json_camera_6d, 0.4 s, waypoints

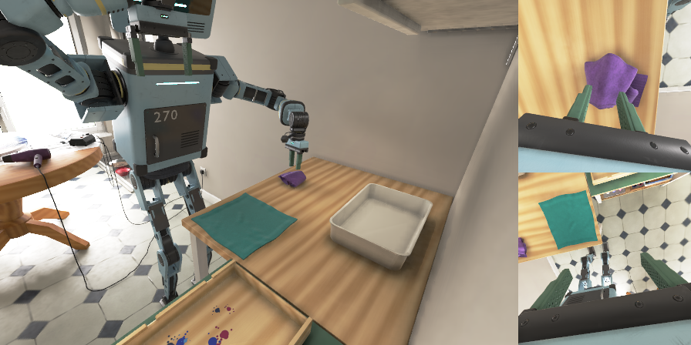R -221 -242 564, -2 91 41, -67 29 -68, 110. L 165 -33 1101, -3 94 33, -48 -30 82, 40. Base. Camera 510, 2 -91 -41
{"right": {"position": [-0.221, -0.242, 0.564], "rotation": [0.740, 0.292, -0.606, -0.673, 0.291, -0.680], "gripper": 0.110}, "left": {"position": [0.165, -0.033, 1.101], "rotation": [-0.874, 0.132, -0.468, -0.485, -0.301, 0.821], "gripper": 0.040}, "base": [0.000, 0.000, 0.000]}

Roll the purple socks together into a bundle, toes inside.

{"right": {"position": [-0.222, -0.242, 0.564], "rotation": [0.738, 0.295, -0.607, -0.675, 0.288, -0.680], "gripper": 0.110}, "left": {"position": [0.183, -0.035, 1.072], "rotation": [-0.720, 0.284, -0.633, -0.678, -0.478, 0.557], "gripper": 0.044}, "base": [0.000, 0.000, 0.000]}
